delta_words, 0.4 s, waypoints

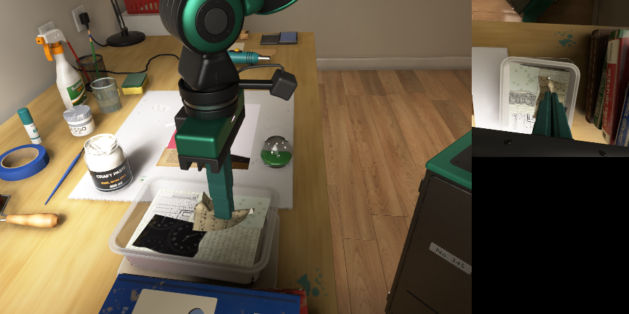R -43 366 375, 0 100 0, -25 0 -97, 2. Camera 484, -4 59 81, 100 7 0

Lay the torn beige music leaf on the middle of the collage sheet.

R left 15 down 1 away 135 ccw 2 open 1
